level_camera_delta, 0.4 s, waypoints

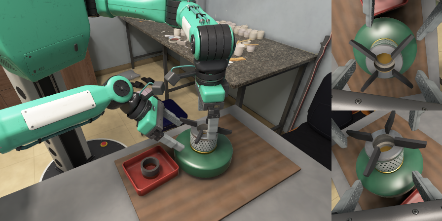R 17 413 440, 73 68 -1, -1 0 -100, 91. L 93 365 439, 1 100 0, -6 0 100, 110. Base. Camera 518, -3 60 80, 100 4 0

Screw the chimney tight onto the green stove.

R440458500500500502519 L490470570500495500500 B500501500
